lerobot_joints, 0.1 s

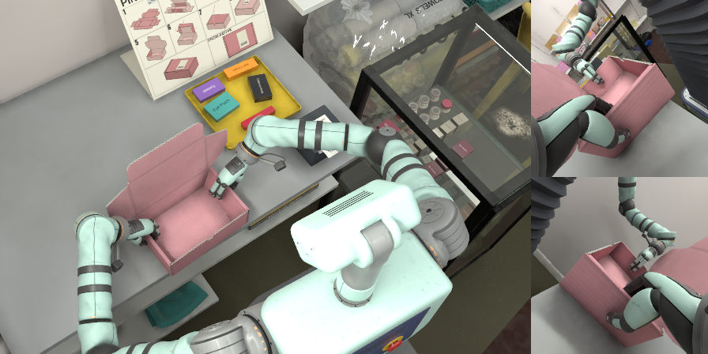R joints 60 33 -63 77 124 -63 -47, 466 3 892, -3 20 -98, -15 97 20, 18, tips 12 25 103, 15 56 106, 3 56 104. L joints 27 45 -19 93 112 -95 -32, 444 232 886, 1 -5 -100, -11 99 -5, 4, tips 13 -35 103, 18 -52 104, 2 -51 105. Torso joints 301. Base. Camera -184 380 2340, 39 -30 -87, -50 -86 7
{"right_j1.pos": 60.0, "right_j2.pos": 32.9, "right_j3.pos": -63.2, "right_j4.pos": 76.9, "right_j5.pos": 124.3, "right_j6.pos": -62.6, "right_j7.pos": -46.5, "right_grip.pos": 23, "right_thumb_x.pos": 11.9, "right_thumb_y.pos": 24.9, "right_thumb_z.pos": 103.4, "right_index_x.pos": 14.7, "right_index_y.pos": 55.9, "right_index_z.pos": 105.6, "right_middle_x.pos": 3.2, "right_middle_y.pos": 56.2, "right_middle_z.pos": 104.5, "left_j1.pos": 26.5, "left_j2.pos": 44.6, "left_j3.pos": -18.6, "left_j4.pos": 93.4, "left_j5.pos": 112.5, "left_j6.pos": -94.9, "left_j7.pos": -31.7, "left_grip.pos": 5, "left_thumb_x.pos": 13.5, "left_thumb_y.pos": -34.8, "left_thumb_z.pos": 103.0, "left_index_x.pos": 17.8, "left_index_y.pos": -51.7, "left_index_z.pos": 104.1, "left_middle_x.pos": 2.3, "left_middle_y.pos": -51.1, "left_middle_z.pos": 104.6, "t1.pos": 300.5, "forward.pos": 0.0, "left.pos": 0.0, "turn_left.pos": 0.0}

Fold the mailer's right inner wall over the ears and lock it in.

{"right_j1.pos": 63.3, "right_j2.pos": 32.0, "right_j3.pos": -66.7, "right_j4.pos": 76.9, "right_j5.pos": 120.5, "right_j6.pos": -62.8, "right_j7.pos": -41.1, "right_grip.pos": 26, "right_thumb_x.pos": 11.9, "right_thumb_y.pos": 24.7, "right_thumb_z.pos": 103.4, "right_index_x.pos": 13.7, "right_index_y.pos": 57.9, "right_index_z.pos": 105.6, "right_middle_x.pos": 3.2, "right_middle_y.pos": 59.2, "right_middle_z.pos": 104.5, "left_j1.pos": 26.5, "left_j2.pos": 44.6, "left_j3.pos": -18.5, "left_j4.pos": 93.5, "left_j5.pos": 112.5, "left_j6.pos": -94.8, "left_j7.pos": -31.7, "left_grip.pos": 0, "left_thumb_x.pos": 14.8, "left_thumb_y.pos": -51.0, "left_thumb_z.pos": 96.0, "left_index_x.pos": 16.9, "left_index_y.pos": -41.2, "left_index_z.pos": 100.6, "left_middle_x.pos": 3.8, "left_middle_y.pos": -41.5, "left_middle_z.pos": 99.9, "t1.pos": 300.5, "forward.pos": 0.0, "left.pos": 0.0, "turn_left.pos": 0.0}
